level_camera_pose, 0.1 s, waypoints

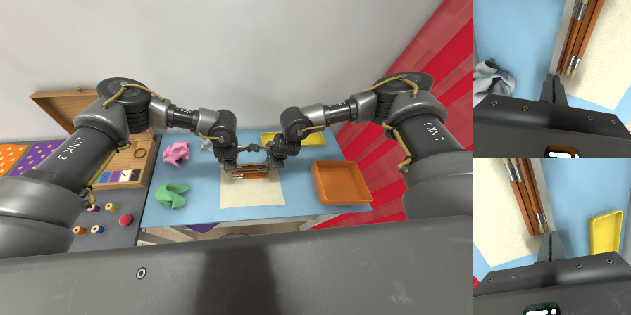R 139 609 368, -11 96 26, -5 -26 96, 2. L -19 608 360, 7 96 27, 6 26 -96, 2. Base. Head -5 57. Camera 687, 0 84 54, 100 0 0
R535652342489596526495474596002 L495652340507596527506526404002 B500500500 E500500

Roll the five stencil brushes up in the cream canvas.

R535653341488595527494472596000 L495653339507596528506528404000 E501500
